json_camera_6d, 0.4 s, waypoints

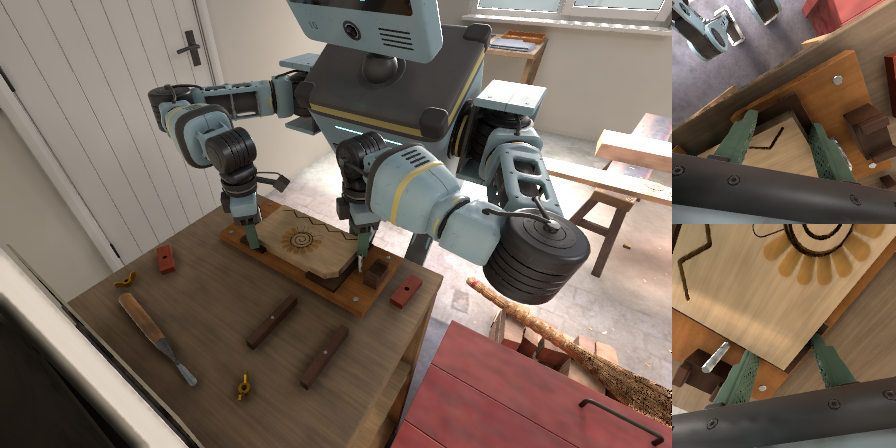R -187 21 741, 4 76 65, 22 63 -75, 58. L 48 37 713, 1 77 64, 22 62 -75, 58. Base. Camera 532, -2 -77 -64
{"right": {"position": [-0.187, 0.021, 0.741], "rotation": [0.976, -0.168, 0.141, 0.216, 0.630, -0.746], "gripper": 0.058}, "left": {"position": [0.048, 0.037, 0.713], "rotation": [0.976, -0.148, 0.160, 0.217, 0.620, -0.754], "gripper": 0.058}, "base": [0.000, 0.000, 0.000]}

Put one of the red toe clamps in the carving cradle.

{"right": {"position": [-0.194, 0.006, 0.729], "rotation": [0.977, -0.175, 0.122, 0.206, 0.630, -0.749], "gripper": 0.063}, "left": {"position": [0.062, 0.024, 0.690], "rotation": [0.978, -0.140, 0.153, 0.207, 0.632, -0.747], "gripper": 0.047}, "base": [0.000, 0.000, 0.000]}
